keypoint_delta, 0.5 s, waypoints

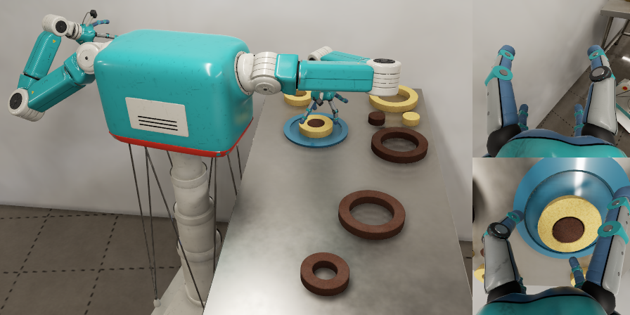R 249 887 1511, 9 99 7, -49 -2 87, 103, tips 0 -60 124, 96 0 109, 0 56 124, -94 0 110. L -538 673 1780, 56 55 62, 83 -29 -48, 126, tips 0 73 123, 73 0 123, 0 -73 123, -73 0 123. Base. Camera 962, -4 57 82, 100 7 0

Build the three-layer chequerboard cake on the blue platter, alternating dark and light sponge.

R578495450541481553550497482t500514499i500500500m500480499r498500498 L500500500 B500500500
